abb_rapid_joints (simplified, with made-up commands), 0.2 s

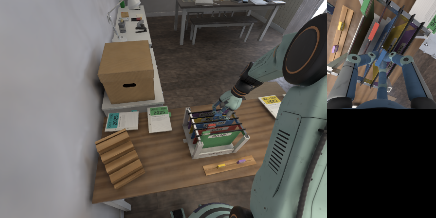R joints 26 27 103 21 55 -39, 429 -147 969, -2 28 -96, 100 -1 -2, 4, tips 0 -13 145, 6 7 142, -5 7 143. Torso joints 291. Base. Camera 47 198 1538, 63 -10 -77, -16 -99 0
MoveAbsJ [26.1,26.9,102.8,21.2,54.6,-39.3], v10, fine, tool0;
g_MoveTo 4.1;
Set_thumb [0.0,-13.3,145.3];
Set_index [5.6,6.6,142.5];
Set_middle [-4.8,6.7,142.7];
Set_torso [291.4];
Set_base [0.0,0.0,0.0];

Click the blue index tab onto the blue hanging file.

MoveAbsJ [26.3,27.5,103.6,21.8,52.9,-40.4], v50, fine, tool0;
g_MoveTo 21.5;
Set_thumb [0.0,12.8,128.0];
Set_index [-18.3,-10.8,120.5];
Set_middle [19.9,-10.8,119.7];
Set_base [-0.1,0.0,0.0];
